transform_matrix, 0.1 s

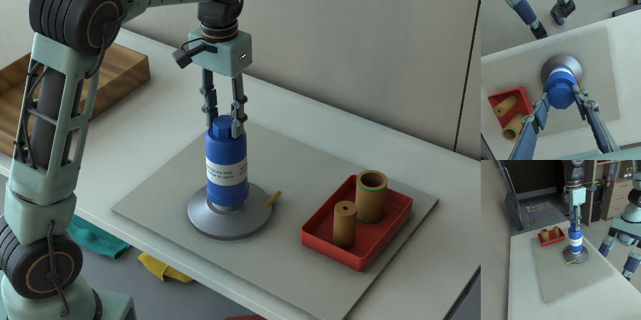R 462 -153 241, -2 0 -100, 36 93 0, 46. Base. Camera -664 -538 1116, 74 23 -63, 27 -96 -4
matrix: -0.934 0.356 -0.016 0.462 0.356 0.934 0.001 -0.153 0.015 -0.005 -1.000 0.241; gripper: 0.046
base: 0.000 0.000 0.000

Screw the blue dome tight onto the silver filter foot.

matrix: -0.958 0.286 -0.009 0.462 0.286 0.958 0.012 -0.153 0.012 0.008 -1.000 0.232; gripper: 0.037
